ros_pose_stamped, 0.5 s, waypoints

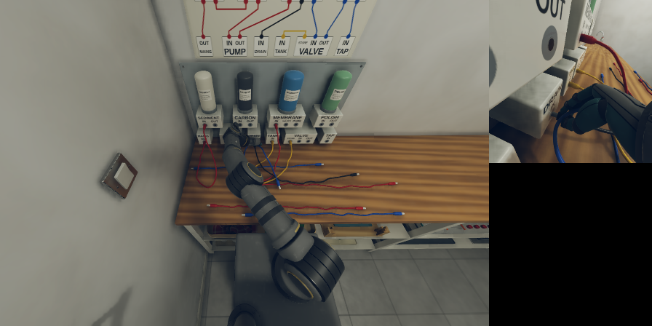R 656 102 885, 52 -4 -85, -7 -100 1, 6, tips 8 29 104, 21 45 105, 6 51 106. Base. Head 0 52. Camera 12 159 1537, 62 0 -79, 0 -100 0
pose: {position: {x: 0.6564, y: 0.1020, z: 0.8849}, orientation: {x: 0.962, y: -0.033, z: 0.271, w: 0.013}}
gripper: {position: 0.0061}
thumb: {thumb_x: 0.0084, thumb_y: 0.0294, thumb_z: 0.1042}
index: {index_x: 0.0211, index_y: 0.0450, index_z: 0.1048}
middle: {middle_x: 0.0057, middle_y: 0.0514, middle_z: 0.1063}
base: {forward: 0.0000, left: 0.0000, turn_left: 0.000}
head: {pan: -0.001, tilt: 0.909}

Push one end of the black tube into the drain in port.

pose: {position: {x: 0.6613, y: 0.1043, z: 0.8835}, orientation: {x: 0.961, y: -0.034, z: 0.275, w: 0.011}}
gripper: {position: 0.0000}
thumb: {thumb_x: 0.0159, thumb_y: 0.0585, thumb_z: 0.0911}
index: {index_x: 0.0167, index_y: 0.0332, index_z: 0.0993}
middle: {middle_x: 0.0041, middle_y: 0.0348, middle_z: 0.0983}
